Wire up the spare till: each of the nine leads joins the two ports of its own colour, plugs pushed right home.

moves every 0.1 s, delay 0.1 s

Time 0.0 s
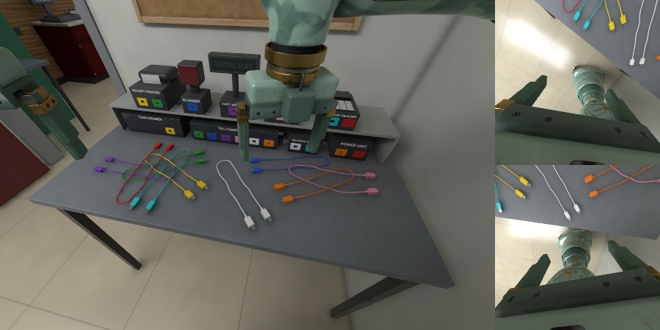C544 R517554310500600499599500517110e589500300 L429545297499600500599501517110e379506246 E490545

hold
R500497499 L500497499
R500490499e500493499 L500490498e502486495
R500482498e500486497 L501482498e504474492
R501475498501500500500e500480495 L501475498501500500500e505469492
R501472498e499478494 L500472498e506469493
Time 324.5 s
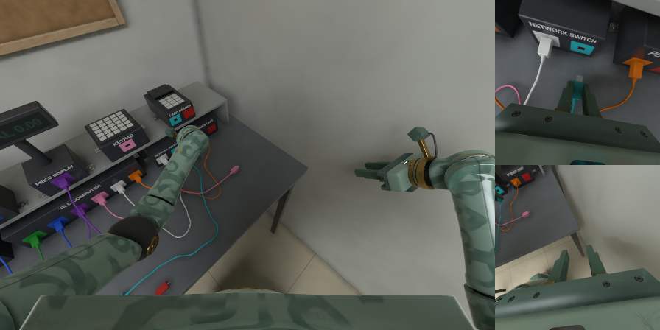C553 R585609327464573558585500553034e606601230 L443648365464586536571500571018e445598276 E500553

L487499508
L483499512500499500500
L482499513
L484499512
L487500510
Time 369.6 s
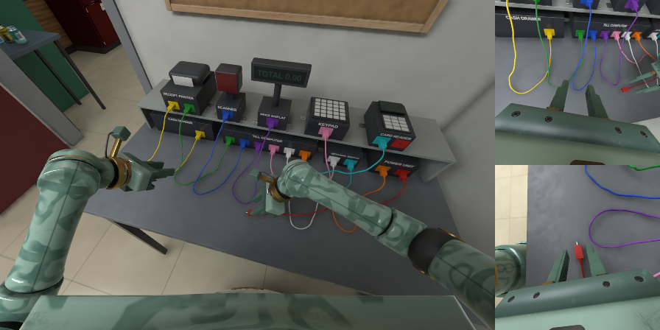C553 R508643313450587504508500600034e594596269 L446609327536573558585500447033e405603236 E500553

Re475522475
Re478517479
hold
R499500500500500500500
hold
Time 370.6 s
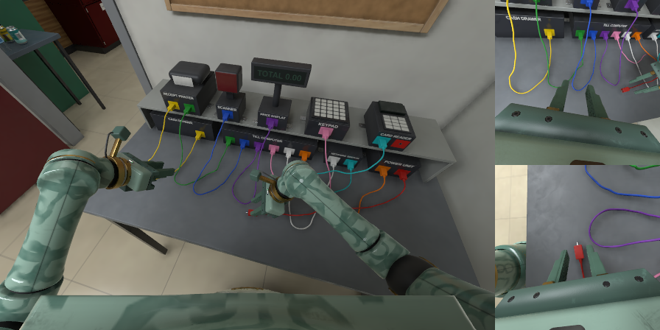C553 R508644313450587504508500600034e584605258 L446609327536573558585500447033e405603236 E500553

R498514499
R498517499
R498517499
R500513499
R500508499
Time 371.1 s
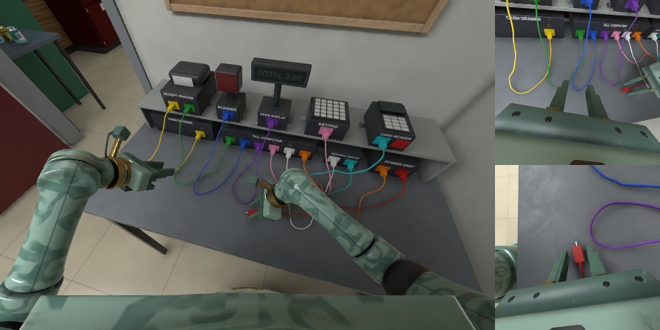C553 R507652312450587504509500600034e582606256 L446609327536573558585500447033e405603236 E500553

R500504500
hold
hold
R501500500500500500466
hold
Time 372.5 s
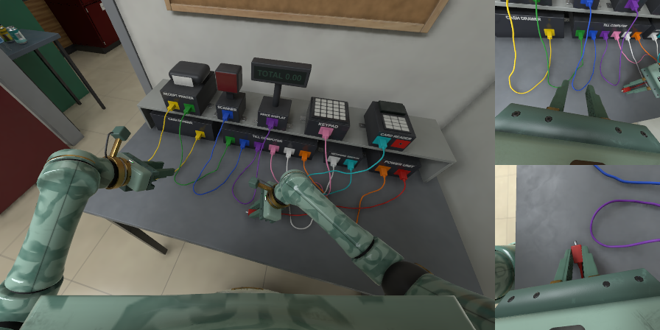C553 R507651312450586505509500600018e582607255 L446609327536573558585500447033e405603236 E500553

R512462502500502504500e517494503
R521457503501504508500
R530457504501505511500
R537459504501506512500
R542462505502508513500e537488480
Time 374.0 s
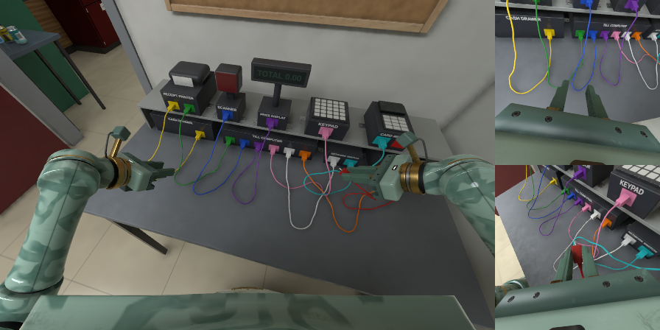C553 R573605321449567554573501569018e622588226 L446609327536573558585500447033e405603236 E500553

R561500506494535496500e502496488
R560503505492536496500e503496496
R557507505490535497500e505495505
R554511505488534497500e507493514
R549514508487532499500e508492523
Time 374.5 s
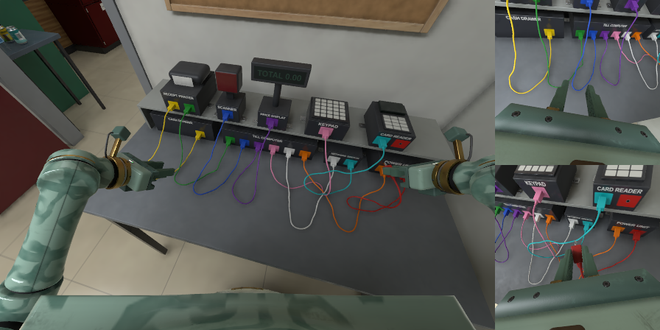C553 R604606324490577563599501514018e624585221 L446609327536573558585500447033e405603236 E500553

R544514514488528500500e508492530
R535513522491520500500e504494535
R526509526494513500500e499498534
R515506523e497501527
R507503516499502500500
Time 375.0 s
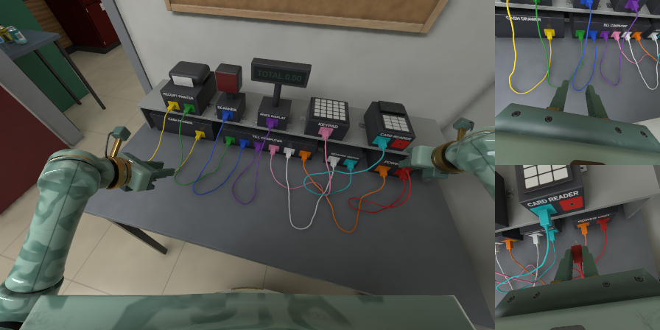C553 R623613334512587548597500475018e626582236 L446609327536573558585500447033e405603236 E500553

R502501508
hold
hold
hold
R501500504
R503500508
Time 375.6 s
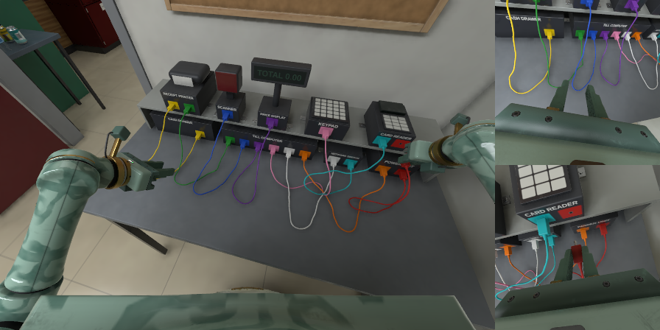C553 R624613337513587548597500475018e625582241 L446609327536573558585500447033e405603236 E500553

R505499515501501500500
R506499520
R507498521501500500500
R506498519
R505499516
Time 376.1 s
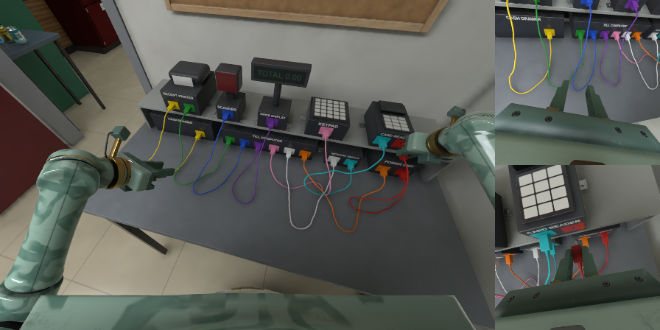C553 R627613345513586549597500474018e623582249 L446609327536573558585500447033e405603236 E500553

R504499513501500499500
R502500510
R502500509
R503500511502500500500
R503501512
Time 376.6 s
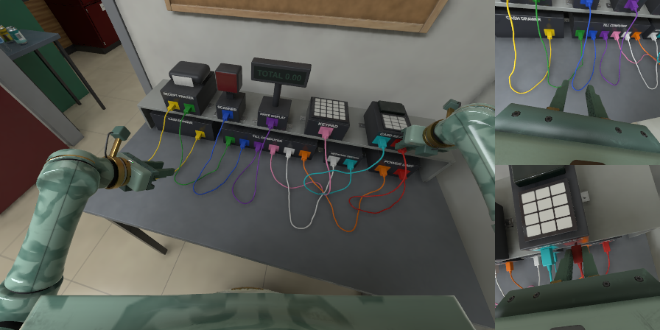C553 R628613352513586549597500475018e621582255 L446609327536573558585500447033e405603236 E500553

R503501512
R503501510
hold
hold
R503501508
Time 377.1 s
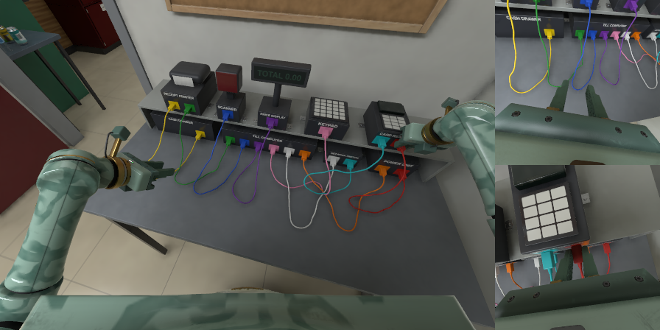C553 R629613354513587548597500475018e621582258 L446609327536573558585500447033e405603237 E500553

R502501506
R501500503
R500500500502500500500
R500500499
R500499499501500500513
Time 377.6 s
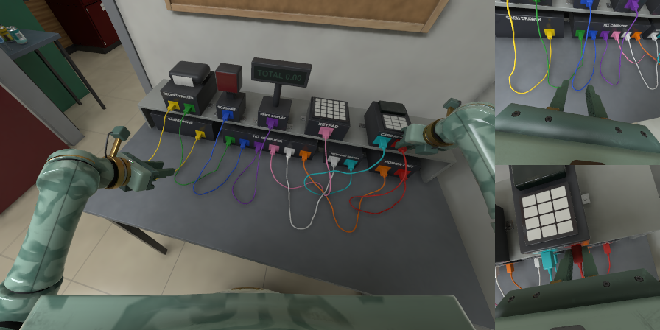C553 R629613352513586549597500474018e621582255 L446609327536573558585500447033e404603236 E500553

R499498498
R499495497500500500511
R498488492
R496481486
R493478476500499500500
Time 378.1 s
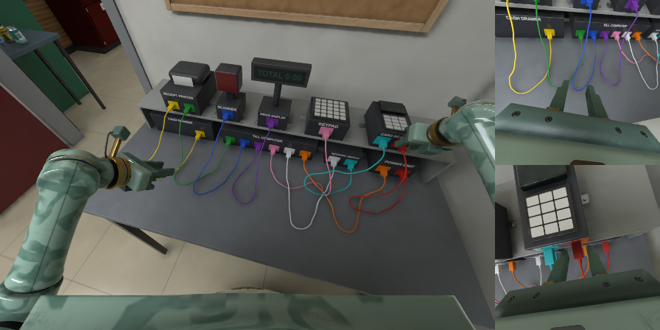C553 R628609350513586549597500474034e622581254 L446609327536573558585500447033e405603236 E500553

R488479468501497500500e513492473
R481484463502494500500e512495465
R473492461503489500500e508499460
R464500463504483500500e501506460
R458506469505478499500e493513463
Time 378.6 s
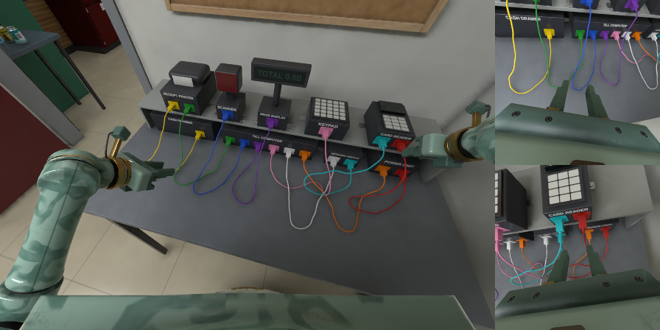C553 R618602332507584554599500486034e628578238 L446609327536573558585500447033e405603236 E500553

R454510480506473500500e487518472
R451512489507470501500e485518480
R451512495508470502500e486516488
R455511498507472503500e488513495
R466508499505478502500e492509500
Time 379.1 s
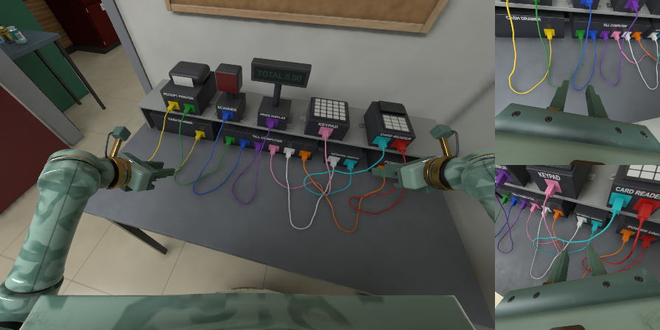C553 R593607325477576560593500536034e623586225 L446609327536573558585500447033e405603236 E500553

R478504499504486502500
R490502499502493501500
hold
R500500500
hold
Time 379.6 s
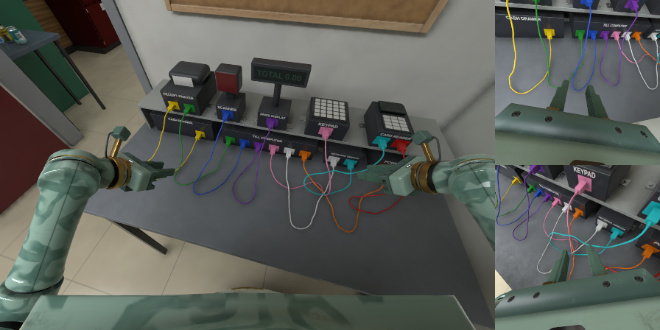C553 R585609325465573559585500552034e620589225 L446609327536573558585500447033e405603236 E500553

hold
hold
hold
hold
hold
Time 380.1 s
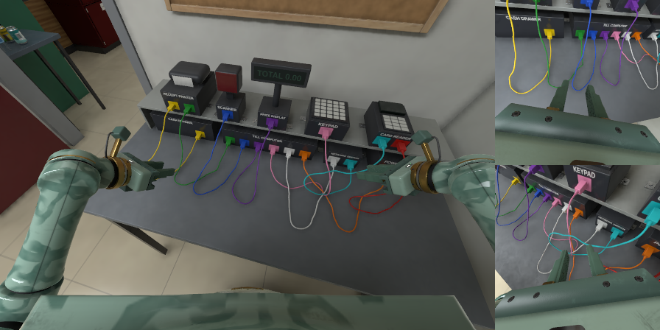C553 R585609325465573559585500552034e620589225 L446609327536573558585500447033e405603236 E500553

hold
hold
hold
hold
hold
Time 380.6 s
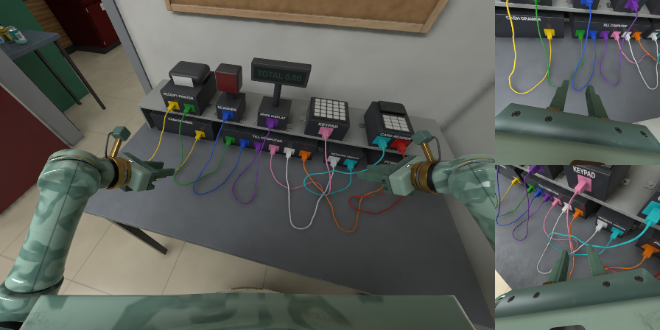C553 R585609325465573559585500552034e620589225 L446609327536573558585500447033e405603236 E500553

done
